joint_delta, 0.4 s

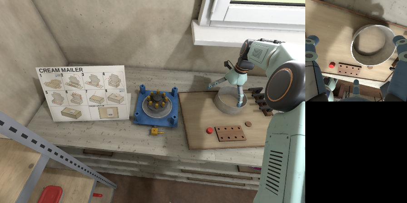R joints -3 50 61 0 63 87, 641 29 956, 0 0 -100, 11 -99 0, 142, tips 0 -96 138, 83 48 138, -83 48 138. Torso joints 302. Base. Camera 40 234 1545, 56 20 -81, 33 -94 0

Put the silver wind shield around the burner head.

R530543429502527469500t500500500i500500500m500500500 B500500500
